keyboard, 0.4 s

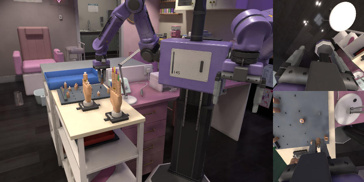R -208 371 1197, 0 100 0, 87 0 49, 16. L 293 230 537, 0 100 0, -86 0 51, 94. Base. Camera 475, 1 35 94, 100 -2 0

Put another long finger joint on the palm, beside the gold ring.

R> a12 r69 s53 x16
